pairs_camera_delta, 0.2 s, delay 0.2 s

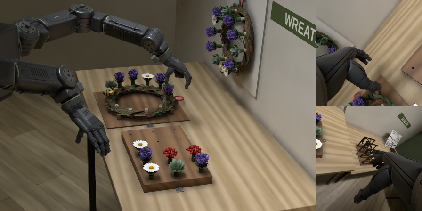R -184 110 1471, -3 90 44, 87 24 -43, 81, tips 13 -10 103, 18 89 104, 3 90 105, -11 90 102, -24 88 86. L 71 -77 2017, -3 90 44, -100 -2 -3, 61, tips 13 -2 105, 20 -76 105, 5 -76 105, -9 -34 55, -18 -33 48. Base. Camera 957, 3 -90 -44

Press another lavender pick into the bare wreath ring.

R: position x=+0 y=+0 z=+0 | L: position x=+22 y=+54 z=-104 rotation rx=-0.4 ry=+2.2 rz=+0.9 grip=-1 thumb thumb_x=+0 thumb_y=+0 thumb_z=+0 index index_x=+0 index_y=+0 index_z=+0 middle middle_x=+0 middle_y=+0 middle_z=+0 ring ring_x=+0 ring_y=+0 ring_z=+0 little little_x=+0 little_y=+0 little_z=+1 | base forward=+0 left=+0 turn_left=+0.0
